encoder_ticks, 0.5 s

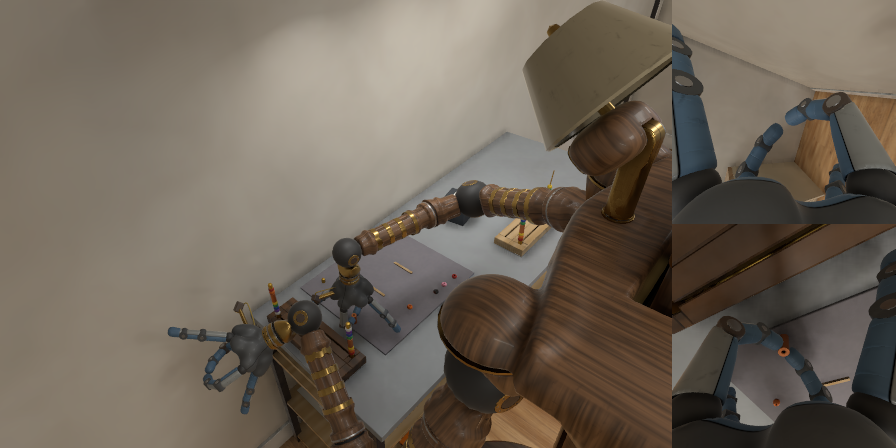R joints 21 65 -93 95 65 -89 144, 622 43 869, 0 0 -100, 35 -94 0, 11, tips 0 -16 162, 141 0 162, 0 15 162, -141 0 161. L joints 68 22 -75 123 -43 -97 127, 646 510 1065, 43 83 -36, 79 -54 -28, 12, tips 0 16 163, 144 0 159, 0 -16 163, -143 0 160. Torso joints 392. Base. Camera -98 653 2023, 60 -49 -63, -69 -72 -10
2287,2788,986,3126,2783,1038,3687,11,0,-16,162,141,0,162,0,15,162,-141,0,161,2825,2293,1199,3447,1556,940,3490,12,0,16,163,144,0,159,0,-16,163,-143,0,160,392,0,0,2048

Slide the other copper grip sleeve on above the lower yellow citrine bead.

2303,2813,1003,3167,2809,1004,3695,0,0,-11,159,126,0,172,0,8,157,-126,0,171,2826,2292,1198,3448,1555,941,3490,12,0,16,163,146,0,157,0,-15,162,-147,0,156,393,0,0,2048
